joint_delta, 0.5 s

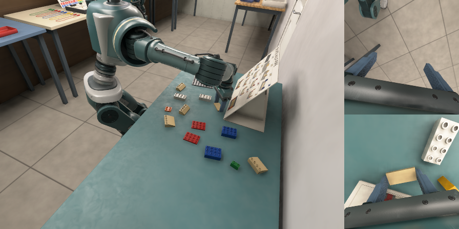R joints 93 64 -116 102 -94 68 -126, 430 -346 13, 0 0 -100, 27 96 0, 63. L joints 106 104 -99 130 -88 98 -153, 273 420 153, 0 0 -100, 0 100 0, 110. Torso joints 323. Base. Camera -164 -939 632, 36 66 -66, 90 -43 5

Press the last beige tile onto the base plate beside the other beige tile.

R539511526521524558526492 L500499500499500500500500 B500500500
